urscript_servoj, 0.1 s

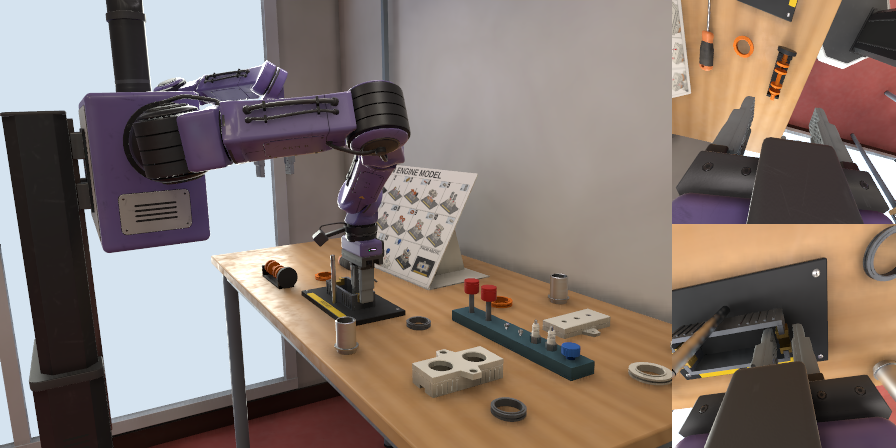R joints 98 27 59 102 -68 -72 94, 455 -83 43, 0 0 -100, -2 -100 0, 22. L joints 127 61 72 128 -31 -111 18, 375 195 291, 0 0 -100, -99 -12 0, 67. Torso joints 790. Base. Camera -73 -1070 416, 42 89 -19, 90 -44 -4
servoj([1.7157, 0.4739, 1.0255, 1.7843, -1.1867, -1.2645, 1.6362]) # right
rq_move(195) # right
servoj([2.2222, 1.0628, 1.2643, 2.2340, -0.5338, -1.9460, 0.3109]) # left
rq_move(72) # left
set_torso([0.790])
set_base([0.000, 0.000, 0.0000])

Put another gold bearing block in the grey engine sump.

servoj([1.7177, 0.4742, 1.0258, 1.7855, -1.1854, -1.2654, 1.6370]) # right
rq_move(181) # right
servoj([2.0966, 1.1222, 1.2126, 2.2897, -0.7502, -1.8322, 0.2126]) # left
rq_move(141) # left
